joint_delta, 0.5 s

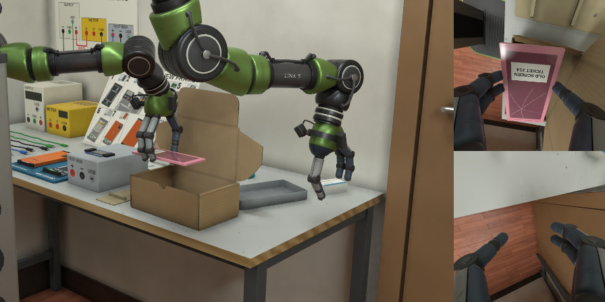R joints 18 17 70 -5 -106 -19, 555 -364 114, 34 3 -94, 94 -1 34, 68, tips 0 -43 145, 12 42 146, -12 42 146. L joints -42 -10 105 -28 -70 -123, 378 2 143, -4 -8 -100, 98 17 -5, 74, tips 0 45 145, 12 -47 146, -12 -46 147. Torso joints 770. Base. Camera -547 -1088 494, 71 67 -24, 69 -72 3

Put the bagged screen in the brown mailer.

R500499501500500500501t500500500 L470531406475594514485t500483498i500516499m500515499 B500500500
